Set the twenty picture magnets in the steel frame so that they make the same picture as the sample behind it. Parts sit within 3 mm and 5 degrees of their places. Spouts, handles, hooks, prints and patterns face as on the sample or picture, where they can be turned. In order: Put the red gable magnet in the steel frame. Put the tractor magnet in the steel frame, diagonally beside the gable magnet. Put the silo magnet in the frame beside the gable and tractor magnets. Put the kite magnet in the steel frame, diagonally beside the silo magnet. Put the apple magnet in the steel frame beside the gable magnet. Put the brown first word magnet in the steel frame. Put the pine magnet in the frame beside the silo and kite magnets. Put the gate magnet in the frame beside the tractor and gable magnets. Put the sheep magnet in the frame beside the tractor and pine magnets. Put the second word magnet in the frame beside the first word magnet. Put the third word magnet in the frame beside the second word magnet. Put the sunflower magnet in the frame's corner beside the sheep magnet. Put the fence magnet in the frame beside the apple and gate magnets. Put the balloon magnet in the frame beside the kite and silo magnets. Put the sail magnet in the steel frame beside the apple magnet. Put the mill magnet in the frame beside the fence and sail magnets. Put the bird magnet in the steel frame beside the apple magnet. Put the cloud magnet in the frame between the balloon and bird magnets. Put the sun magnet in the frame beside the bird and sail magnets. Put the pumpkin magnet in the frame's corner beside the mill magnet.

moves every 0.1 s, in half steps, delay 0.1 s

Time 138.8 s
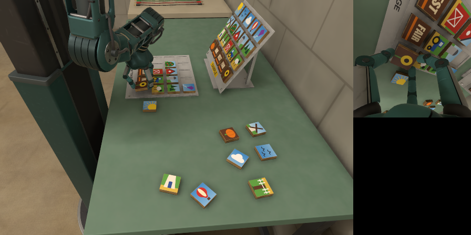C544 R475626432515599507599485507044t500449653i517510653m482510652e458559369

R506520500504498505500
R504518501
R502512499
hold
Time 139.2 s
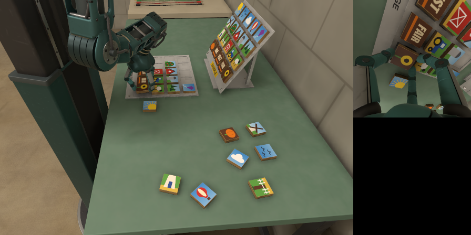C544 R476629432512599508599487508044t500449653i517510653m482510652e458559370

R501504497
hold
hold
Rt500494500
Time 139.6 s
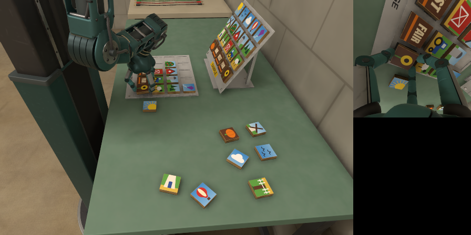C544 R476630432513599509599487507043t500449653i517510653m483510652e458559370

hold
Rt500494500
Rt500494500
Rt500494500
